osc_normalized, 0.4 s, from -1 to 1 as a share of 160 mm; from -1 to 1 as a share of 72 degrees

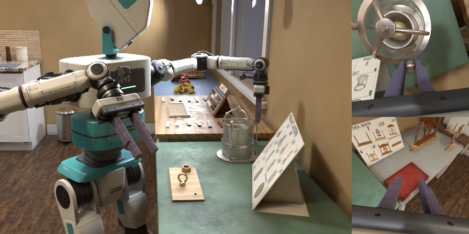R 562 -292 342, 76 -5 -64, -7 -100 0, 42. L 344 644 192, 0 0 -100, -46 89 0, 24. Base. Camera 1220 -905 682, -65 71 -27, 74 67 1

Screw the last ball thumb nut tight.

[0.000, 0.000, 0.000, 0.000, 0.000, 0.000, 0.34, 0.000, 0.000, 0.000, -0.004, -0.003, -0.001, 0.46, 0.000, 0.000, 0.000]
